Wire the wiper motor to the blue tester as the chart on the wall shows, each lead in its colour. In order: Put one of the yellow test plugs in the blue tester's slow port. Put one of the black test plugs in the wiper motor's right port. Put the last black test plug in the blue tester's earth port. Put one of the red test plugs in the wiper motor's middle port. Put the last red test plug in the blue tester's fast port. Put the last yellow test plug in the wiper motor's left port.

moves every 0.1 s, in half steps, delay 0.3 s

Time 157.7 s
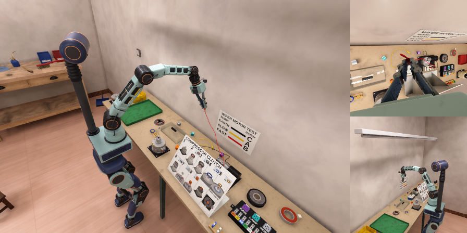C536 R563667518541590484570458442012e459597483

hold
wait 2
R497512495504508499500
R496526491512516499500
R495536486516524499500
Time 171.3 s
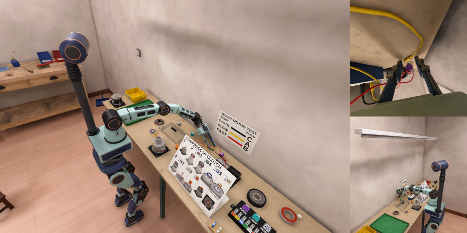C536 R590753498551556435578500562042e485671510

hold
R500508500501500502490
R500508500501500502490
R500508500501500502490
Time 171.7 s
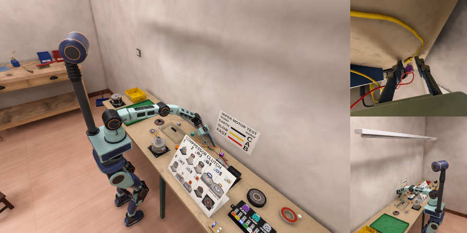C536 R590753497552555435578500562042e485674509

R499508498500500500468
hold
hold
hold
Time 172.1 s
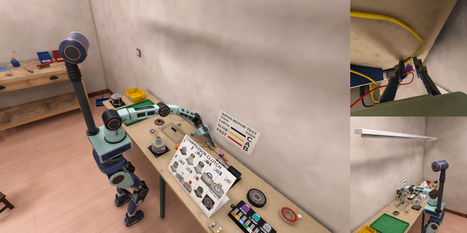C536 R591753497552556435578500562030e485674509

hold
hold
hold
hold
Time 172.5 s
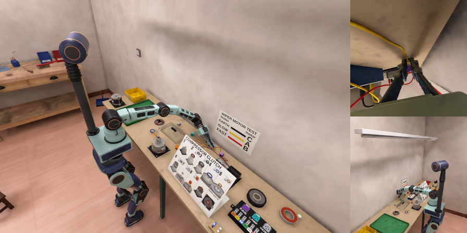C536 R591753497552555435578500562012e485674509

hold
R499484503504502502500
R499460503506504501500
R499438498510512493500
R497436495517520489500
R495440493521524485500
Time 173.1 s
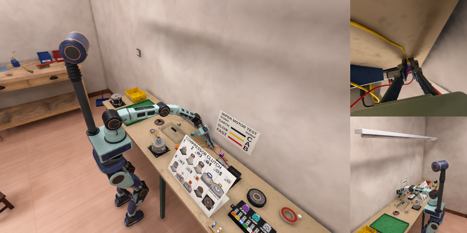C536 R590753497551556435579500562012e485673509

R494444492520526484500
R493450490520526484500
R493456490520526484500
R493456490520526484500
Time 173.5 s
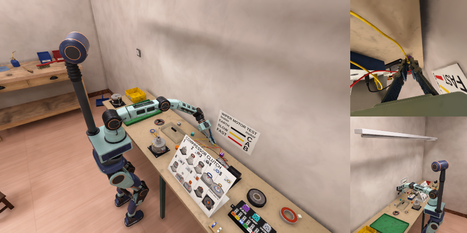C536 R590739497548560436585487551012e485660509

R493458490520526484500
R495462489520526484500
R494464487519528485500
R494466487519528485500
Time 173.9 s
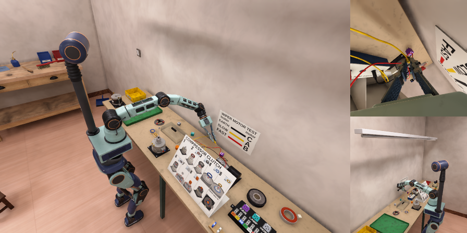C536 R588729494543564436590469530012e484650507

R495468486519528485500
R494472485519528485500
R495472486519528485500
R494476485517528486500
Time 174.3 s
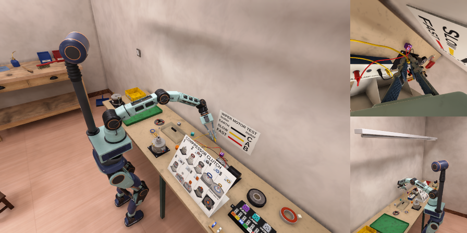C536 R587721492539568438589455505012e484643504

R496476483519528485500
R496478483520528486500
R496478483520528486500
R496480481517528486500
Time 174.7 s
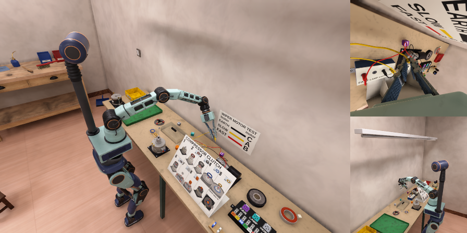C536 R586715489534573440581446480012e484639501

R498482479517528486500
R498484479517530486500
R497488475518530488500
R500490471518528488500
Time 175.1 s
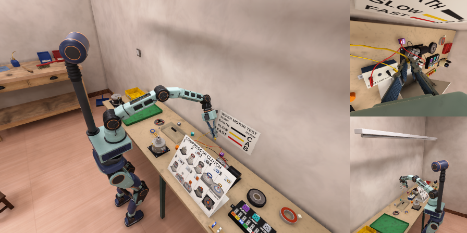C536 R585711485530577444570442458012e483634497

R500490471517528486500
R500492471517530486500
R500494471517530486500
R500496468517530486500
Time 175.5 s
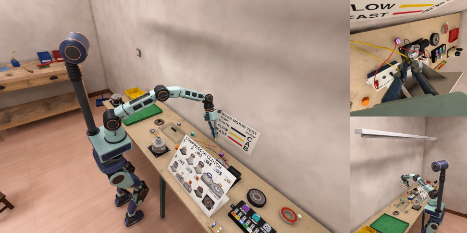C536 R584707479526582449550443435012e484631493

R500498468518528488500
R500498468518528488500
R502498467517530486500
R500500468517530486500
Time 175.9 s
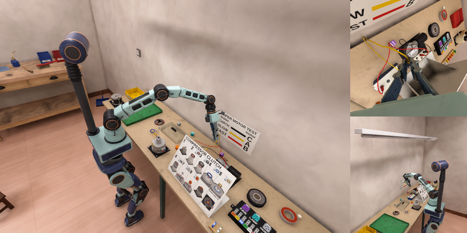C536 R584706474525585453529447420012e483627488

R501502466517530486500
R502502464517530486500
R501506463517530486500
R501508463515528487500
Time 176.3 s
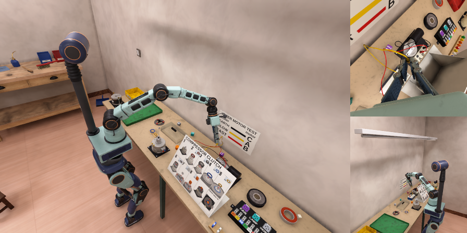C536 R584706466524589460502459409012e483624483

R501508463514528485500
R501512463515530483500e495486475
R502518460515530483500
R501528456514526481500
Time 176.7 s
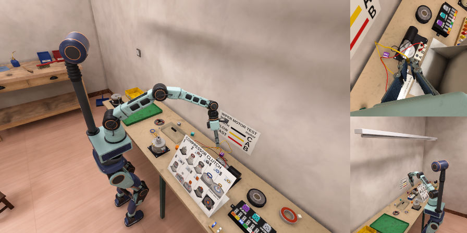C536 R585707458525591466477471407012e483621478

R499540450509526477500
R496554452504520478500
R494564456498512479500
R493560468495506486500
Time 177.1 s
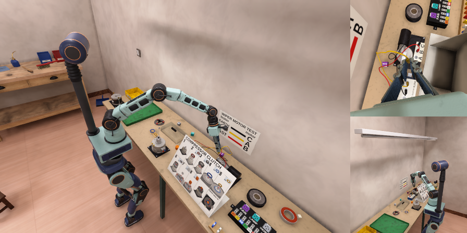C536 R585712448530590470454486412012e481619473

R492550481496502491500
R494542487497500495500
R493538490498500497500
R497522495
